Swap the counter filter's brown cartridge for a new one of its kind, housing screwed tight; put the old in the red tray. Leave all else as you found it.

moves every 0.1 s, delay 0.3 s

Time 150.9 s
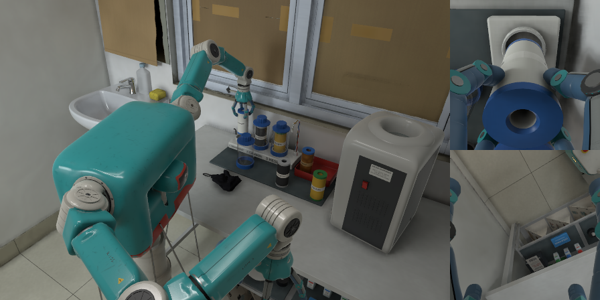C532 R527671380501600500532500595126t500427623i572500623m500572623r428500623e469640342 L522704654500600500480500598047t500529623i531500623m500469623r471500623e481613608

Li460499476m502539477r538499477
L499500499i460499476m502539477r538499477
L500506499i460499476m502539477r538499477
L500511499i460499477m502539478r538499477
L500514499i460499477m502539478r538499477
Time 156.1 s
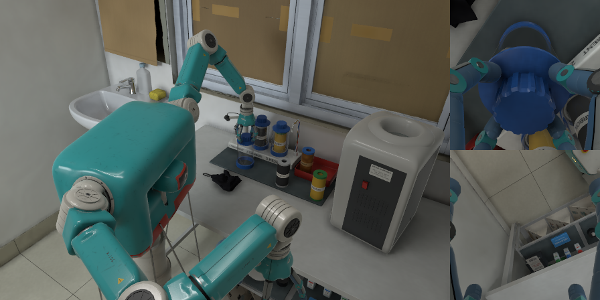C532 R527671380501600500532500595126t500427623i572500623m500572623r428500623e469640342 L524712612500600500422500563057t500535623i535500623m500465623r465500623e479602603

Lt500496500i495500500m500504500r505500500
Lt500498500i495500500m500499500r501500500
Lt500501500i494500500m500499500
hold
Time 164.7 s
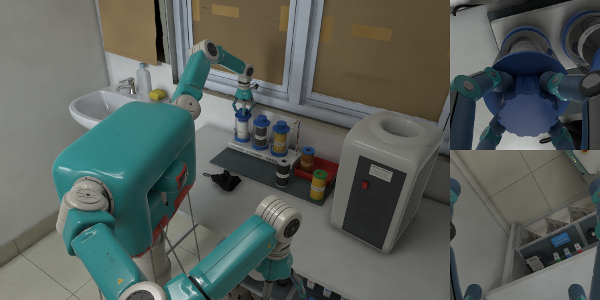C532 R527671380501600500532500595126t500427623i572500623m500572623r428500623e469640342 L522700655499600500599501486040t500526622i523500623m500472622r469500623e479613608

L501500498500560500500i463498477m497538476r541498475e496503502
L500499498500559499500i463498477m497538476r541498475
L500499498500559499500i463498477m497538476r541498475
L499499498501556500500t500481491i470498484m498530483r533498483
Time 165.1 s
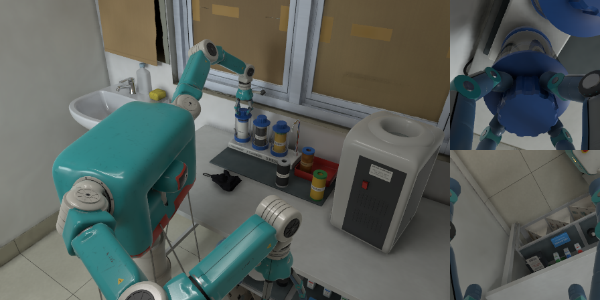C532 R527671380501600500532500595126t500427623i572500623m500572623r428500623e469640342 L523701654499600500552501415040t500526622i523500623m500473622r469500623e479613608

L499499499501536500500t500493497i489499496m499512496r513499496
L499499500500514500500t500501500i501500500m500499500r499500500
L498499501499504500500t500502500i502500500m500498500r498500500
L497499502t500503500i503500500m500497500r497500500
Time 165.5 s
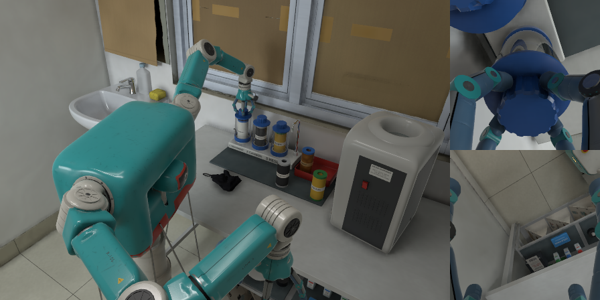C532 R527671380501600500532500595126t500427623i572500623m500572623r428500623e469640342 L523701653500600500473500404040t500526622i523500624m500472622r469500623e477613609

L497499503t500504500i503500499m500497500r497500500
L497499502t500507501i512500499m500494501r495500500
Lt500508501i512500499m500496501r498500500
Lt500505501m500497501
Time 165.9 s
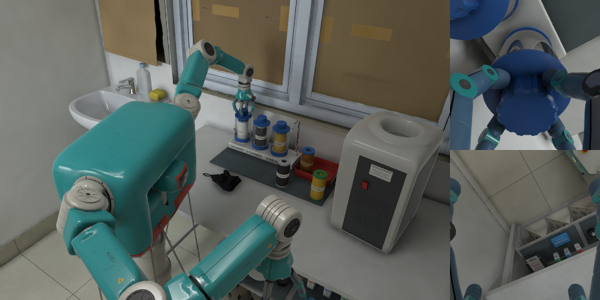C532 R527671380501600500532500595126t500427623i572500623m500572623r428500623e469640342 L522701654500600500467500406047t500529622i527500624m500469622r466500623e477614609

L500499500500496500500t500501500i502500499r501500500
L500499500500476500500t500499500i498500500
L499500500500455500500r501500500
L499500500499444500500
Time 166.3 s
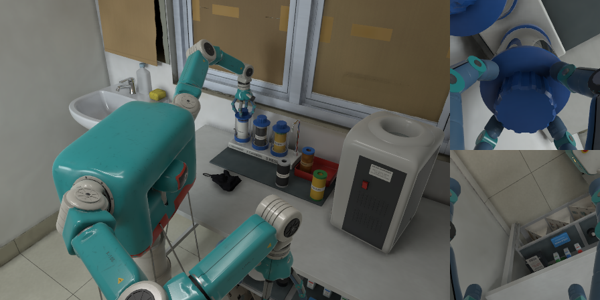C532 R527671380501600500532500595126t500427623i572500623m500572623r428500623e469640342 L522701654500600500468500405059t500537623i538500623m500465623r463500623e477614609

L500499500499441500500
L500499500500441500500
L500499500500441500500e499500500
L500499500499441500500
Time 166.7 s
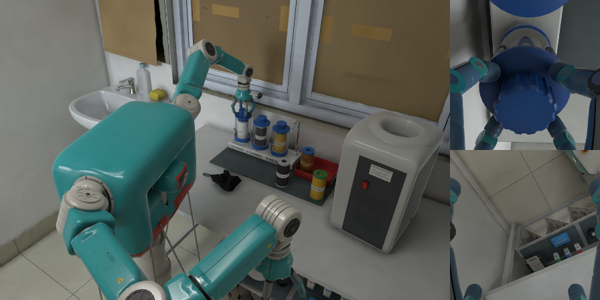C532 R527671380501600500532500595126t500427623i572500623m500572623r428500623e469640342 L522701654500600500533500406058t500536623i536500623m500465623r464500623e478613609

L499499500499441499500
L499499500499442500500
L499499500499442500500
L500499500499441500500
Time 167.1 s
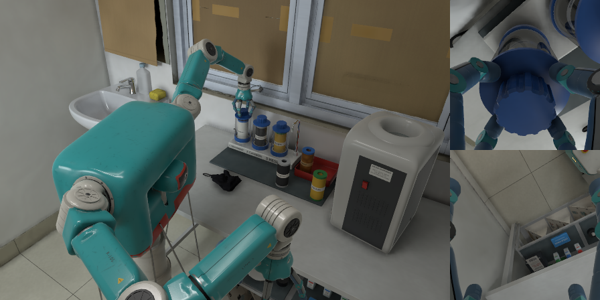C532 R527671380501600500532500595126t500427623i572500623m500572623r428500623e469640342 L522701654500600500594500465058t500536623i536500623m500465623r464500623e478613609

L499499500499441500500
L499499500499442500500
L499499500499442501500
L500499500499441500500
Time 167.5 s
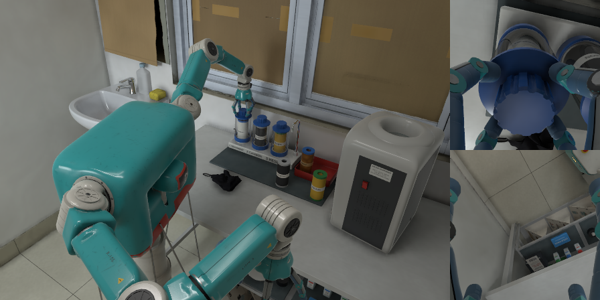C532 R527671380501600500532500595126t500427623i572500623m500572623r428500623e469640342 L522701654500600500587500549058t500536623i536500623m500465623r464500623e479612608

L500499500500441500500
L499499500499441500500
L499499500499441500500e500501500
L500499500499442500500
